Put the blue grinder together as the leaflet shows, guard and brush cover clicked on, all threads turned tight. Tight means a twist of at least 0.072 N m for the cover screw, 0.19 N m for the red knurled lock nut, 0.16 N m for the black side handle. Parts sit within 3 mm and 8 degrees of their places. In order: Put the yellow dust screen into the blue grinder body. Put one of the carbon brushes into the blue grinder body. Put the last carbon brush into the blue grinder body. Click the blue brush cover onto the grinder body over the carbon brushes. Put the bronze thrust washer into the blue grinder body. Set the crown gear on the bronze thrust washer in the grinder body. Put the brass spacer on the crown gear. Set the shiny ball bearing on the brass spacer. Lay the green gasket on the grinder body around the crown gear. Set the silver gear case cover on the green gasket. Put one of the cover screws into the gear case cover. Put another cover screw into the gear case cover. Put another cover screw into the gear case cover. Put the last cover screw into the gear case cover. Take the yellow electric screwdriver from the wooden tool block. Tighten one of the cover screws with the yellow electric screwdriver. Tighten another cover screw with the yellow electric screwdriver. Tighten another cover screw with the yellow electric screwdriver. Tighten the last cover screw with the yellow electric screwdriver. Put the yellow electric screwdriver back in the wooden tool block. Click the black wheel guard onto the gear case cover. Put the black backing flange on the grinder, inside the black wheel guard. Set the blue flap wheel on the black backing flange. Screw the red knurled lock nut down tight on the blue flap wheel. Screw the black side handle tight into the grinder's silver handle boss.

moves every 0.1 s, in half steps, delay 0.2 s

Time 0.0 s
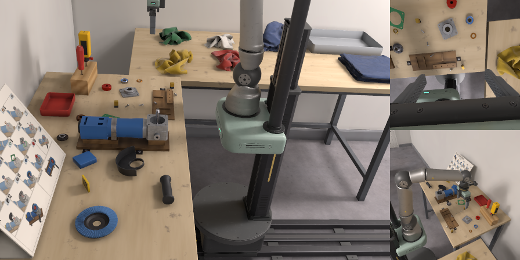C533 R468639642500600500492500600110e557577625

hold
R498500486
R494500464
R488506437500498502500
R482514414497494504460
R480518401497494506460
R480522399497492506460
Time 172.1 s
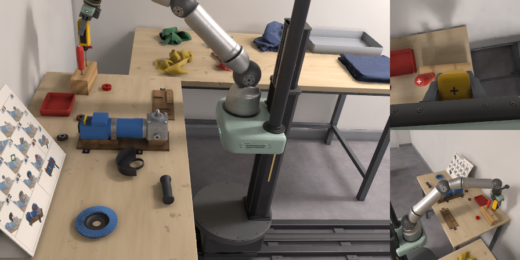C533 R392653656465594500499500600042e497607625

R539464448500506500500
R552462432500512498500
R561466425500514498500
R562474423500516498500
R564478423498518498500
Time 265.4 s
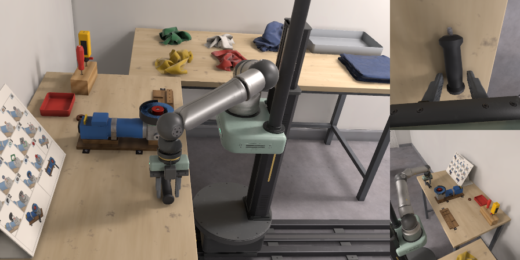C533 R497708473502599488599500516044e564632536

hold
R500500500500500498460
R500500500500500498460
R500500500500500500460
R500500500500500502490
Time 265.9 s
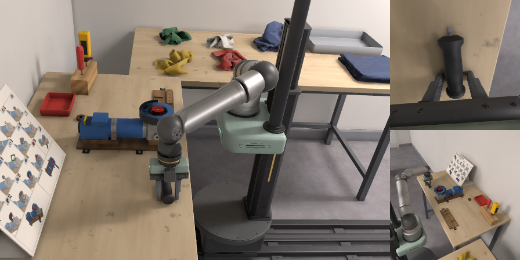C533 R497710473502599488599500516044e564633536

R500500500500500500490
R500500500500500500490
hold
hold
hold
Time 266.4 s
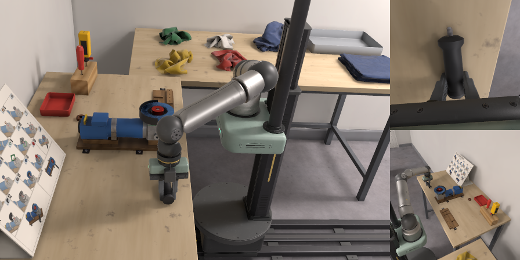C533 R497710473502599488599500516026e564633536

hold
R500488500
R499476506500500498500e500494502
R492470525502502490500
R486474546503502482500
R482476558502504474500
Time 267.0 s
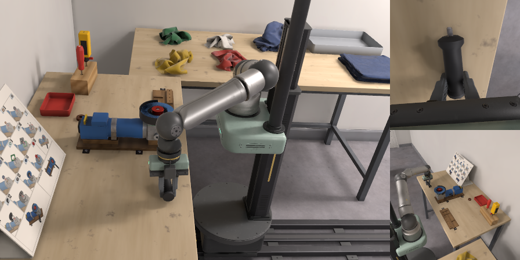C533 R497706474504599489599498516026e564632536

R484478558503504470500
R487482555503504468500
R487484555504504466500e443498513
R487486555506504466500
R485488554506504466500
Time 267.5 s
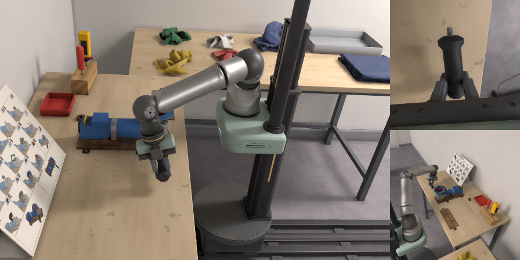C533 R493701490529595490595472512026e552626541

R484490558505502468500
R484494560505502472500
R487504551503502480500
R492512535502502490500
R495510517
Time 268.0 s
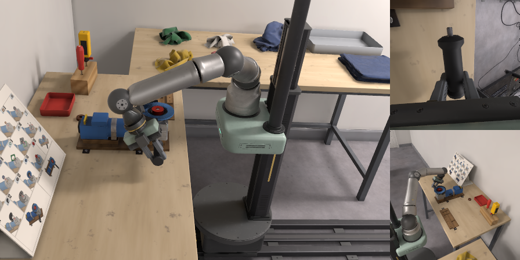C533 R488698505555583493584446508026e537626545

hold
hold
hold
R501500508
R499500516e506498499
R499498516498500500500
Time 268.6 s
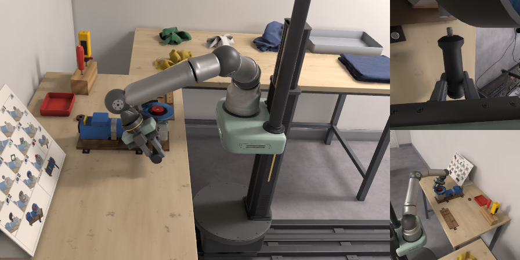C533 R487700509557582493582443507026e534627546

R500500512
hold
R499500504
hold
hold
